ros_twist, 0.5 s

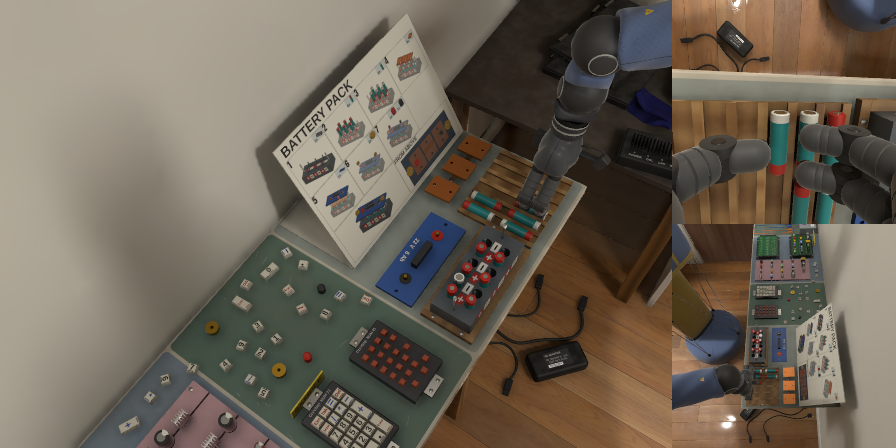R 756 -249 52, -8 16 -98, -48 86 18, 19, tips 0 -21 158, 15 20 160, -15 20 160. Base. Camera 227 318 1092, 53 -15 -83, -40 -91 -9

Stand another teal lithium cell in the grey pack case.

twist: {linear: {x: 0.001, y: -0.002, z: -0.015}, angular: {x: 0.00, y: 0.00, z: 0.01}}
gripper: {position: 0.019}
thumb: {thumb_x: 0.000, thumb_y: 0.000, thumb_z: 0.000}
index: {index_x: 0.000, index_y: 0.000, index_z: 0.000}
middle: {middle_x: 0.000, middle_y: 0.000, middle_z: 0.000}
cmd_vel: {linear: {x: 0.000, y: 0.000}, angular: {z: 0.000}}
